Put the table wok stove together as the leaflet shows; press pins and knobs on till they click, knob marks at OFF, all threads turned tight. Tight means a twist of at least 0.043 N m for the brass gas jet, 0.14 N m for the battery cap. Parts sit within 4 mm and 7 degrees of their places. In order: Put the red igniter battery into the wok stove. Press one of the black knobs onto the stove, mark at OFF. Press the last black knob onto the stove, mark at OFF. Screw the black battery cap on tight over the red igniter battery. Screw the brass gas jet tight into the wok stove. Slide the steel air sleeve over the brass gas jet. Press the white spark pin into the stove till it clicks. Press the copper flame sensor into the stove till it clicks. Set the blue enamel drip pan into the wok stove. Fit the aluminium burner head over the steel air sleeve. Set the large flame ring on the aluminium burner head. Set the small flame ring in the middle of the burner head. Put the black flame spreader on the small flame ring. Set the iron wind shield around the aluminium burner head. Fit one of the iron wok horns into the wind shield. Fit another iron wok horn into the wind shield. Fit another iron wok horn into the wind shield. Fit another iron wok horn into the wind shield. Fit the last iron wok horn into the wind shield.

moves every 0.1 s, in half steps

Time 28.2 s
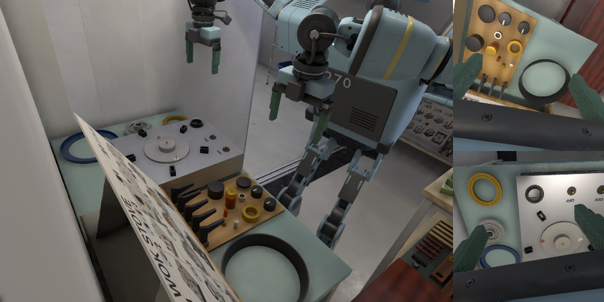C536 R488587480501600501572500431110e510516551 L547586392500600501571500430110e619538367

hold
B505502501
B516506504
B530512507
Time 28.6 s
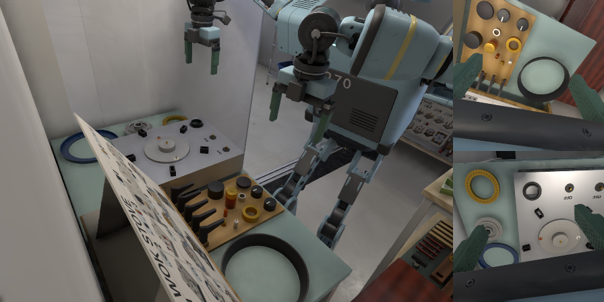C536 R486587475500600500573500431110e508516548 L546585388500600500572500431110e619538364

B543516510
B550519511
B550519511
B544517510
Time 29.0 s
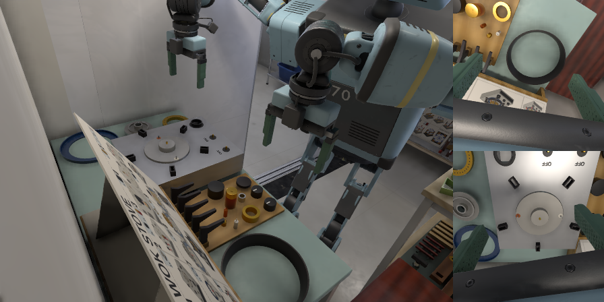C536 R477587448501600501575500434110e498516524 L540586363500600501574501433110e614538344

B533513508
B518507504
hold
hold
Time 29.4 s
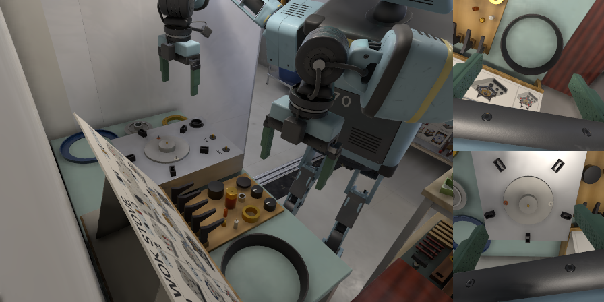C536 R475587439501600501575500434110e493516512 L538586355500600501575501434110e612538334

hold
hold
hold
hold
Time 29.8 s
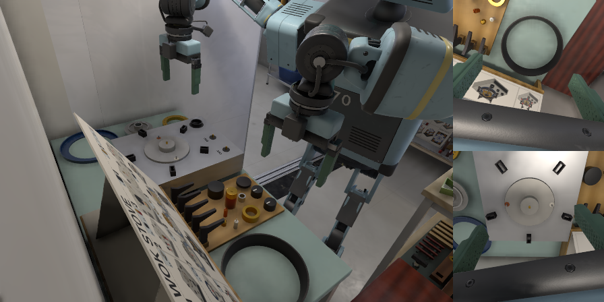C536 R475587440501600501575500434110e494516513 L539586356500600501575501434110e613538335

hold
hold
hold
hold
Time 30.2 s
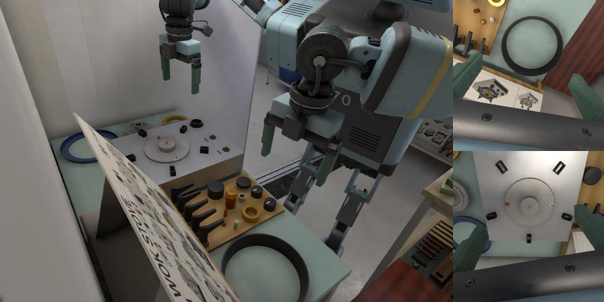C536 R475587440501600501575500434110e494516513 L539586356500600501575501434110e613538334

hold
R499500504500502500500
R498500512500504500500
R497502518500506500500
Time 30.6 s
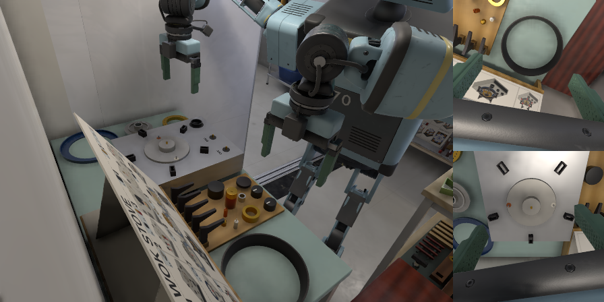C536 R475587442501600500574500433110e494517514 L539586356500600501575501434110e613538334

R495504526500508498500
R496506532500510498500
R497508536500514498500
R499512538498516498500
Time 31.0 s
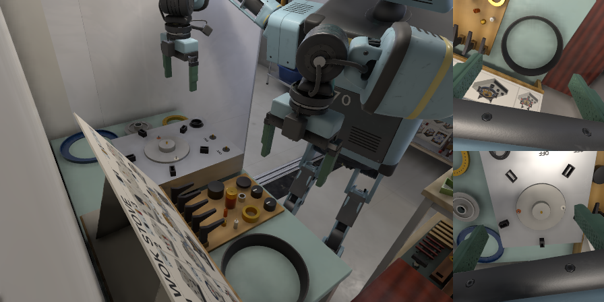C536 R474589449502600500568499426110e495520521 L539586356500600501575501434110e613538334

R500516541499516496500
R504522542499514494500
R509526538499514494500
R516530534500516492500
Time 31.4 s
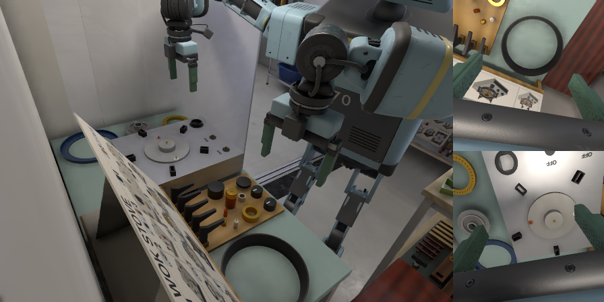C536 R475594457506600498559495419110e496530530 L539586356500600501575501434110e613538334

R521532526500514490500e502554535
R525536519500510490500e497564528
R529538509498508489500e496570524
R535538500498506491500e493570513
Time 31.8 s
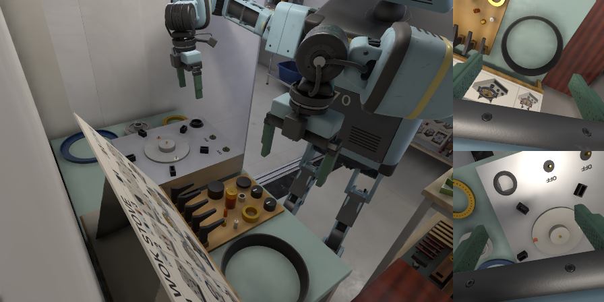C536 R481601461514599496551489415110e495543537 L539586356500600501575501434110e613538334

R538536491500504492500e489572504
R542534481500500492500e483576491
R544532472500496492500
R545528466499494494500e479566472
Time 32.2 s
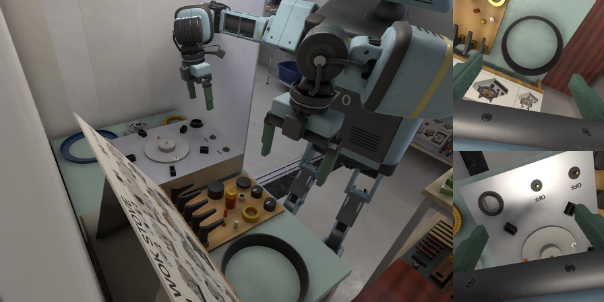C536 R491609456520598496551486415110e492559535 L539586356500600501575501434110e613538334

R546522462500492498500e478558465
R544514459500490500500e477552459
R545510457500488502500e476544453
R543508457501486504500e474534444
